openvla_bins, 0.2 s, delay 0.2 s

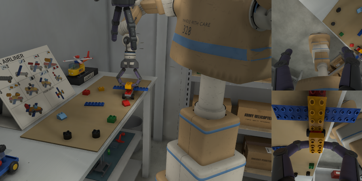R -35 -18 1293, -4 99 17, 99 6 -16, 26, tips 0 -22 130, 0 20 130. L -37 -145 729, 0 93 36, -42 -33 84, 126, tips 0 75 146, 0 -74 147. Base. Camera 1326, 0 -93 -36

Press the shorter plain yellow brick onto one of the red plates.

127 134 131 128 128 128 22 128 128 128 128 128 128 128 128 128 128 128 128 255 128 128 128 128 128 128 128 128 128
